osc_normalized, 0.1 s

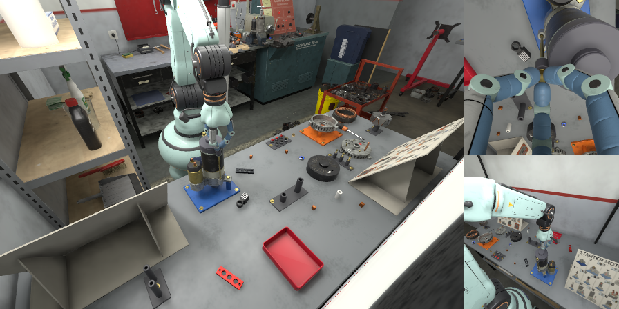R 339 -56 257, 0 0 -100, -69 72 0, 6, tips 0 -10 146, 10 5 146, -9 6 145. Base. Camera 803 -302 658, -64 41 -65, 55 84 -1

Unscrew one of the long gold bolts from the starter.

[0.000, 0.000, 0.000, 0.000, 0.000, 0.000, 0.96, 0.000, -0.032, 0.014, 0.031, 0.023, 0.015, -0.036, 0.011, 0.016, 0.000, 0.000, 0.000]
